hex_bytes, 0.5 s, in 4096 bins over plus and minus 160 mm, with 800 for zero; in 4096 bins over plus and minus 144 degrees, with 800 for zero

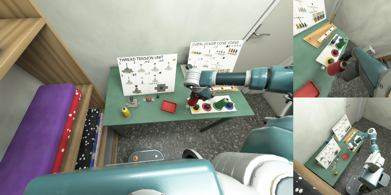R 304 560 324, -1 100 0, 100 1 7, 35, tips 15 21 124, 24 71 126, 6 70 125, -10 42 56, -22 41 51. Base. Head -5 60. Camera 757, 0 87 50, 100 0 0

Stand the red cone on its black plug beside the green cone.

820D9D801800800800CB5800800800800800800800800800800800800800800800800800800800800
